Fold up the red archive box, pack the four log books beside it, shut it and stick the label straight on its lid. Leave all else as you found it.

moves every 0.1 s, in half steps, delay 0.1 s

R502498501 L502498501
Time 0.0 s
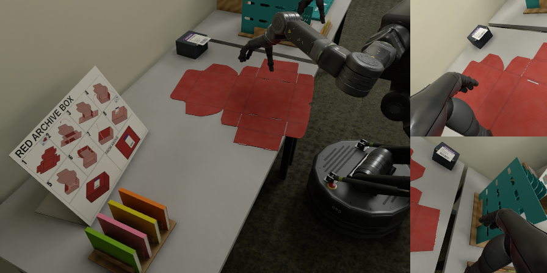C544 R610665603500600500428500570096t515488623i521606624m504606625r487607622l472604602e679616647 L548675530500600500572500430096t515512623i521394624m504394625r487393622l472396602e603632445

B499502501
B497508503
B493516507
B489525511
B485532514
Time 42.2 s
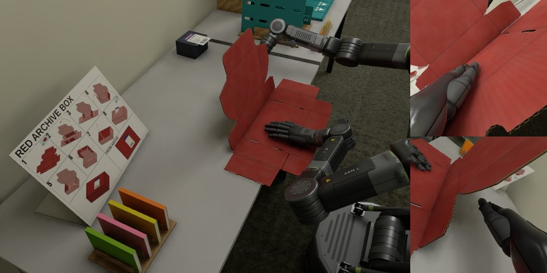C544 R549710556483597484428477434027t556604574i527642599m504650606r482645597l461623585e640678551 L574729475468592522576539448030t555396574i527356596m504347601r482354596l460377585e567691384

R567534547518524477500i500502497e567510536 Lm499511512r500501501
R568534545519524475500 Lm500511512r500502504
R555528535515520480500 Lm500512512
R529512518 Lm500511511r500501503
Ri500502497 Li499503503
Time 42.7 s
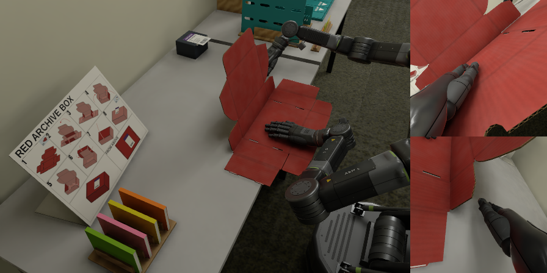C544 R564718567499600500415499448027t556604574i526641600m504650606r482645597l461623585e655681559 L574729475469592522576538448031t555396574i527356596m504346601r482354596l460377585e567691384

Rm500499500 Lm500512512
Rm500503496 Li500503504r501503503
R501498498 Li500503504r501504504
Lr501503502
R515498495500502500500 Lr500501500
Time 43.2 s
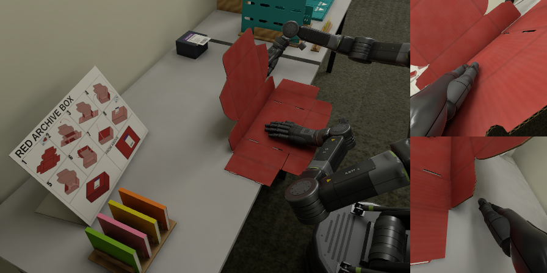C544 R565718567500600500415500448026t556604574i526641600m504650607r482645597l461623585e656681559 L574729475468592522576539448030t555396574i527356597m504346602r482355597l460377585e567691384

R537496489501506498500 Lm500512511
R558490485
R565480484501500498500 Lr501500500
R565474479501494498500
R562474469501490498500t502499500
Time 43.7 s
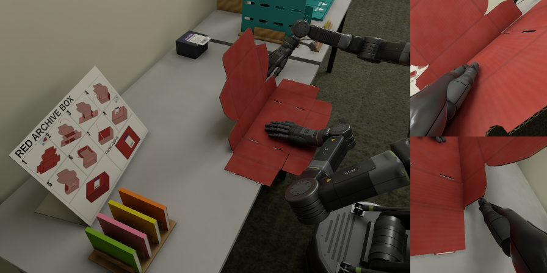C544 R576716565500600501414501449026t555604574i526641600m504650606r482645597l461623585e666683563 L574729475468592522576539448030t555396574i527356597m504347602r483355596l460377585e567691384

R559478462501488498500 Lr500499500
R558478459502486496500t500501500
R552480459502480496500 Li500503503m500512512r500501502
R543480459502472494500i502503496
R530480458502464494500i502503495
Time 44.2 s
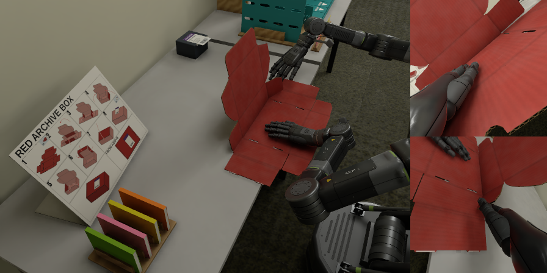C544 R590711556502600503421503439026t556604574i525641600m504650606r482645597l461623585e679682566 L574729475468592522576539448030t555396574i527356597m504347602r483354597l460377585e567691384

R516480457504462495500i502503495 Lr499501501
R502484453504462495500i503503494
R491486453503462497500i503503494
R481492451501462498500i502503493 Lr499501500
R471500445495464502500i500501497m501504495
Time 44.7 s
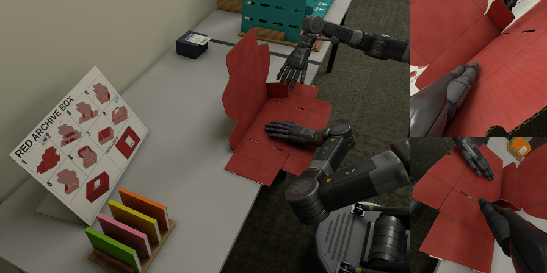C544 R591707545504600507446508416027t556604574i528644597m503650607r482645597l461623585e672681565 L574729475468592522576539448030t555396574i527357597m504347602r482355597l460377585e567691384

R465504444492470503500i499500499m501504494 Lr500501501
R464504455491478505500i499499502m501505493 Lr500500501
R472500469494488504500i499500501m500500499
Lr500501502
Rm500499500 Lr500501501
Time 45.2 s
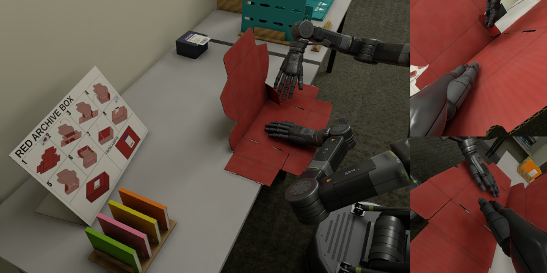C544 R584708535500600502461502408027t556604574i527643597m504649607r482645598l461623585e663684561 L574729475468592522576539448030t555396574i527357597m504346602r482354597l460377585e567691384

R501498498500500500500m500505494 Lr500500499
Lr500502501
Rm500506493 Li499503503r500501500
hold
R498500499 Lr500500499
Rm500499500 Lr500500499
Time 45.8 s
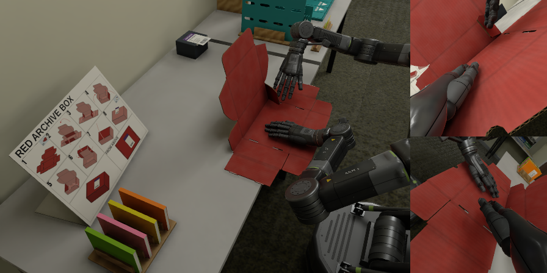C544 R584708535500600501461501408028t556604574i527643597m504651606r482645598l461623585e662684561 L574729475468592522576539448029t555396574i527357597m504347602r482356598l460377585e567691384

Lr500500499
Rm500504495 Lr500500498
Rm500506493 Lm499511511r500500497
Lr500499496
R504498500 Lr500498495
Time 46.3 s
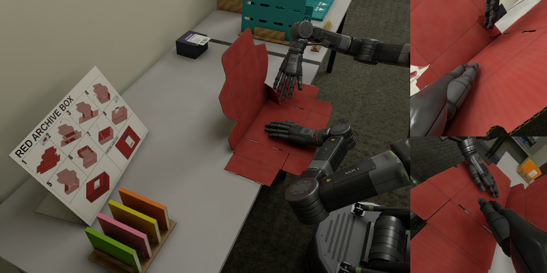C544 R584708535500600501461501408027t556604574i527643597m504650606r483645597l461623585e662684561 L574729475468592522576539448030t555396574i527357597m504347602r482355597l460377585e567691384

R531492513m500499500 Li500503504r500500499
R558490526498500499500e562490523 L502508496r500502503
R560500523491502505500m500503495 L502490496i500503504r500502503
R543514507484504508500 L499468497493502491500m500512512r500502503e488476504
R527522492478506511500 L492456499492510492500i500502502r500501503e480458492
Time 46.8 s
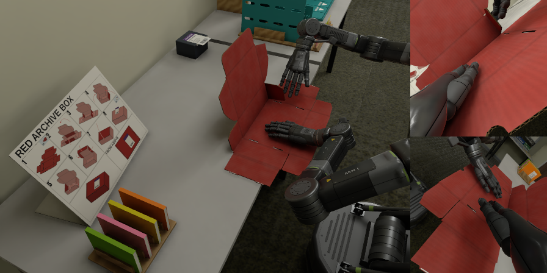C544 R592707539499600499460499408026t556604574i527643597m504648609r482645597l461623585e671683564 L574729475469593522576538448029t555396574i527357598m504348603r482356596l460377585e567690384

R524522488476506512500 L486452498490522494500i500499498m500510508r500501502
R525524491475508513500 L480458501490532494500i500497497m500502501r500499500
R525526491475508513500m500499500 L478466502490536494500m500490491
R523526490476506512500m500503496 L475472503492538494500i500499499m500490491r500499499
R523526490476506512500 L475474503491538496500i500499498m500492491
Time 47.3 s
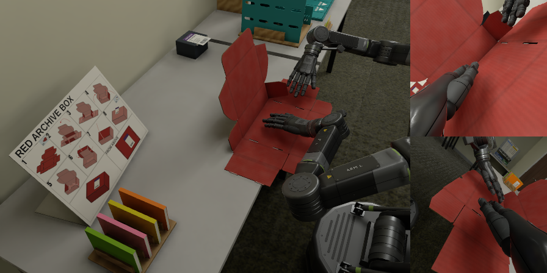C544 R598713537488597480457477413027t556604574i527643597m504649607r482645597l461623585e686688563 L571720476477596519567529431026t555396574i527356597m504355611r482355598l460377585e562679378

R523526490478506512500 L475476503491538496500
R526528489478508512500 L475474503491538496500i500499498e492440473
R527528487478508512500 L475474503493538497500i501498497e492440477
R528528484478508512500 L475474503493538497500
R533528472478510512500 L475476503491538496500i500498497
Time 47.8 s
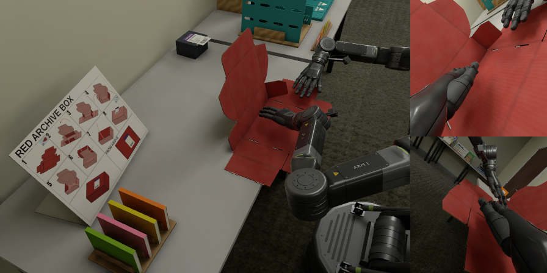C544 R604720533475589461455454423027t556604574i527643597m504650606r482645597l461623585e700694559 L565713477487598517538521410029t555396574i527359600m504347602r482355598l460377585e559662370

R539526462478512511500 L475474503491538496500
R545522449487516505500 L475476503491538496500
R546516437496518500500e579484483 L475476503491538496500
R545508428502520496500e575466492 L475476503491536496500
R544504425506520496500 L476474505491538496500
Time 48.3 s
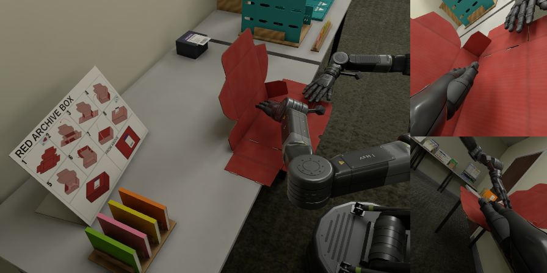C544 R612725524465582454450443435027t556604574i527643597m504650606r482645597l461623585e714695554 L559709478493599512511513401028t555396574i526359600m504347602r482355598l460377585e558652370

R542502424507520494500 L476476505491538496500
R542502424508520492500 L476474505491538496500
R541502426508518492500 L477476503491538496500
R540500430507518494500 L481478503491536496500e494500536
R526498452 L488484502494524498500
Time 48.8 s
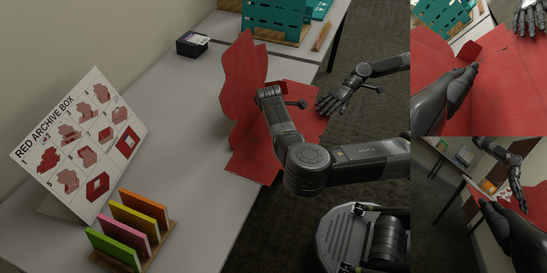C544 R622727506463586465437450441027t556604574i527643597m504650606r482645597l461623585e727683555 L553703479499600505480505402028t555396574i526359600m504347602r482355598l460377585e557649377

hold
R502498494 L501498498498502499500
R501498498 L501500498
R501498498502500501500 L501500498500500500500
L501498498
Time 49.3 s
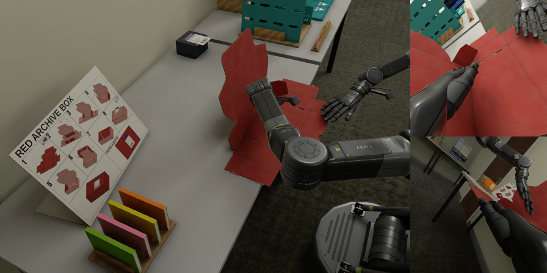C544 R626727500463587469433451444027t556604574i527643597m504650606r482645597l461623585e728677557 L552701479501600502470502405028t555396574i526359600m504347602r482355598l460377585e556649381

hold
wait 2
B499500500
B490500500
B476501500
B466501500
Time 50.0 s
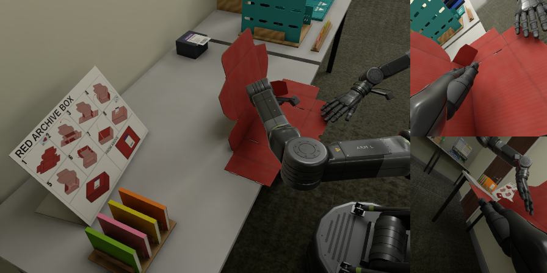C544 R626727500463588469433452444027t556604574i527643597m504650606r482645597l461623585e729677557 L552701479501600502470502405028t555396574i526359600m504347602r482355598l460377585e558649380

B467501499
B478500499
hold
hold
hold
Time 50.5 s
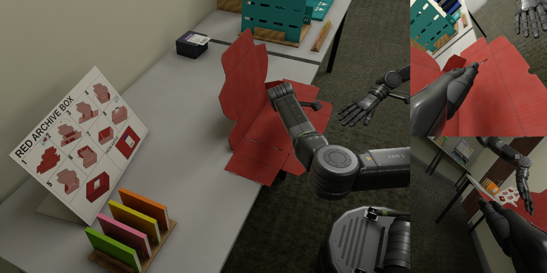C544 R639727493462587470433451443027t556604574i527643597m504650606r482645597l461623585e741677550 L565700472500600503470503405028t555396574i526359600m504347602r482355598l460377585e569649374

hold
hold
hold
hold
hold
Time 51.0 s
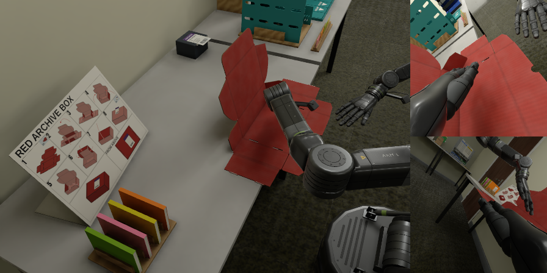C544 R638727494462587469433452444027t556604574i527643597m504650606r482645597l461623585e740677551 L564701473501600502470502405028t555396574i526359600m504347602r482355598l460377585e568649374

R501498498 L501498498
Lt512508505i500502502m500502503
Lt523533522i498513512m500513512r501507507l501501502
Lt512563539i496522518m500530520r503515513l503505506
Lt476584544i496523515m500532517r505530520l507511511
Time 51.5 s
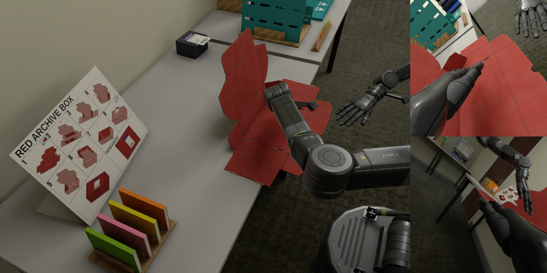C544 R638727494463587469433452444027t556604574i527643597m504650606r482645597l461623585e740677551 L564701473501600502470502405034t568407581i525365606m504352607r482357600l460377586e568649374

Lt444578528i497521511m500524509r504523514l509512511
Lt452552509m500514504r502514507l508513511
Lt472521500m500511502r501510504l504508506
Lt489512497
R501500498 L498502499t494506498
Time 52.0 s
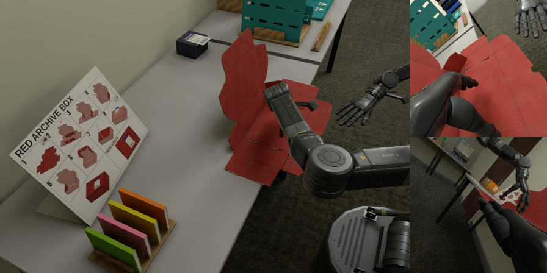C544 R638727494463587469433452444027t556604574i527643597m504650606r482645597l461623585e740677551 L564701473501600502470502405096t522506625i521395624m504390625r487388620l471395602e568649374

R501508498 L490514504
R499514497 L479528509
R499518497 L474536511l500498499
R499520497 L471536512
R502522496 L471536512
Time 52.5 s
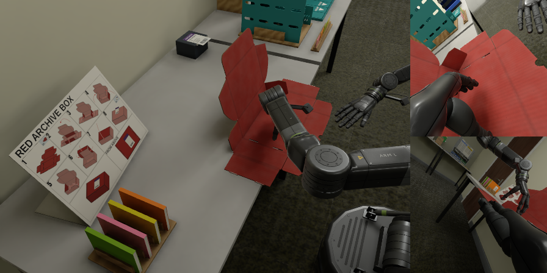C544 R638729494462587469433451444027t556604574i527643597m504650606r482645597l461623585e740680549 L560706475501600502470502405096t516512623i521395624m504393625r488393622l472397603e568652377

R502520496 L474534511
R499520497 L482530508
R499520497 L490526503
R499518497 L496522500
R501518498 L499524497t499500500
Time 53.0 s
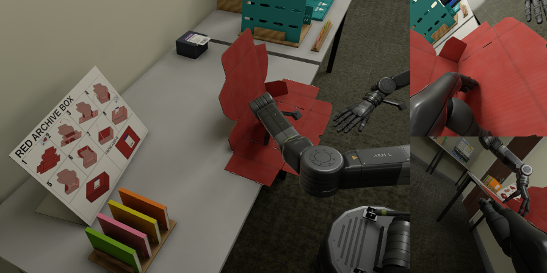C544 R637735494462587469433451444027t556604574i527643597m504650606r482645597l461623585e741685547 L555713478501600503470503405096t516513623i521395624m505394625r488393622l472395602e568657381

hold
R498504499498500499500 Lt498498501
Lt498497501
Lm498498501
Lt498496501
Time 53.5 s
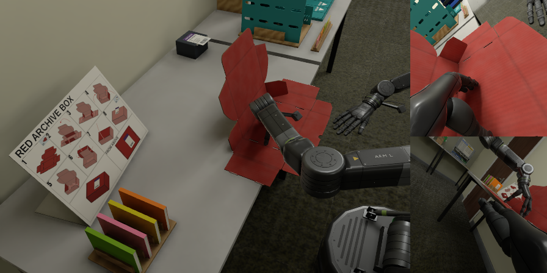C544 R638738493462587469433451444027t556604574i527643597m504650606r482645597l461623585e741687545 L555714478501600504470504405096t516514622i521395624m505395625r488393622l472395602e568658381

hold
Lt498496501
R497500503 Lm497498501
Lt497496501
Lt497495501m497497501
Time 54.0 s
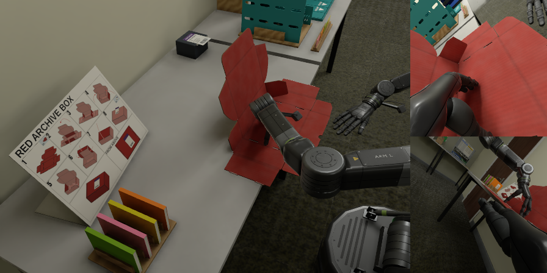C544 R638738493462587469433451444027t556604574i527643597m504650606r482645597l461623585e741687545 L555713478501600504470504405096t516514622i521395624m505394625r488393622l472395602e568658381

R496498500
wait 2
Lt497494501
Lm497497500
Lt498493502
Lt498493502
R491502501 L498524499498502499500t497493501
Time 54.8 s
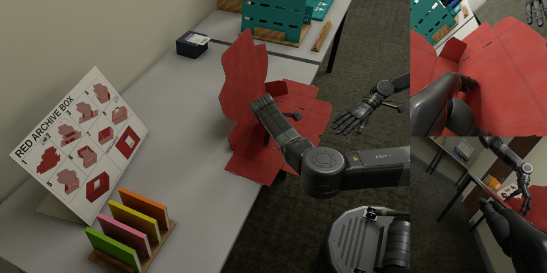C544 R637737493462587469433451444027t556604574i527643597m504650606r482645597l461623585e741688545 L555713477501600504470504405096t515513622i521395624m504393625r488393622l472395602e568658381

R473510498 Lt497494501
R453514494 Lt497494501
R438506492
R442490493 Lm498499501
R463466500500496500500 Lt496494501
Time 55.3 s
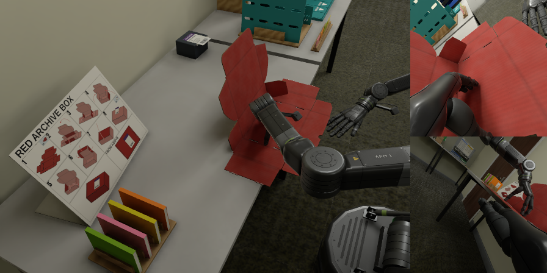C544 R630739492463587469433451444027t556604574i527643597m504650606r482645597l461623585e735695544 L555713477500600503469503405096t516513622i521395624m503393625r488393622l472395602e568658381

R484448507501490498500
R490436513503486499500l500499501 Lm499500501
R486434518503484497500l500499501 Lm499500500
R480436522507484494500
R476438527513486490500 Lt495495501
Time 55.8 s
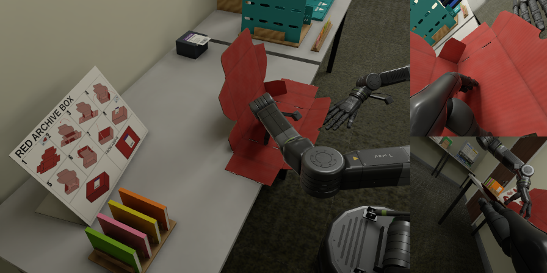C544 R625728494467588467437453438027t556604574i527643597m504650606r482645597l461620587e728694548 L555713478500600504469503405096t516512623i521395624m502392625r488393622l472395602e568658381

R474440526517492485500l499502499 Lm501502501
R472440525520496482500l499502498 Lt494495501
R469442524524500479500l498504496 Lt495495500
R467446523526504478500l498503496 Lm503503501
R463452522527510476500l497503496 Lt495494501
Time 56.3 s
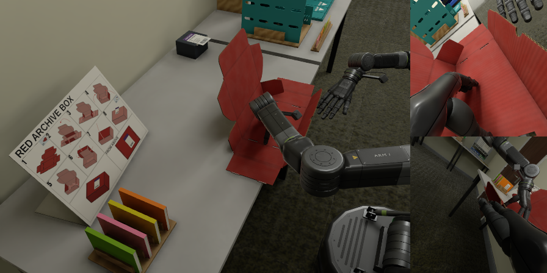C544 R620715501481596477437470428027t556604574i527643597m504650606r482645597l462620589e714690555 L554713478500600503470503405096t516512623i521395624m501392625r488393622l472395602e568658382

R462460519525512476500l497503496 Lt494494501m504504501
R461468516525516476500l496505494 Lt493494501
R462474513525518476500l496505494 Lt494494501m505505502
R462480508523520475500l496504495
R464488504521520474500l496502497
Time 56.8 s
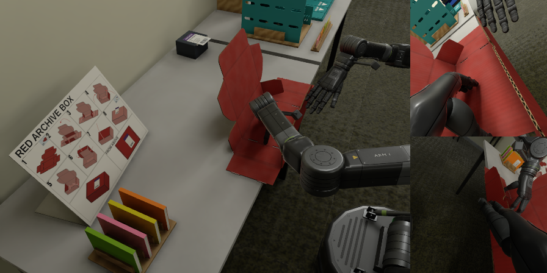C544 R613706506500600500427500432027t556604574i527643597m504650606r482645597l461624584e691687557 L554713478500600503470503405096t516512622i521395624m503392625r488393622l472395602e568658382

R462496502519522475500 Lm503506502
R467504502518520477500l498500499 Lm503506501
R478506502511514485500r496499501l501498502 Lm503507501
R489506500506506492500l502498503
R497502501r495498502l502499501 Lt494494501
